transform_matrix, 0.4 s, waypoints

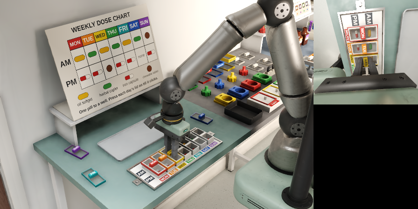R 289 325 889, 0 0 -100, 100 0 0, 17. Base. Camera -356 1006 1616, 62 -60 -51, -70 -72 -1
matrix: -0.004 1.000 -0.002 0.289 1.000 0.004 0.002 0.325 0.002 -0.002 -1.000 0.889; gripper: 0.017
base: 0.000 0.000 0.000

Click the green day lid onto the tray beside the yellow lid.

matrix: 0.095 0.995 0.003 0.316 0.995 -0.095 0.029 0.293 0.029 0.001 -1.000 0.925; gripper: 0.026
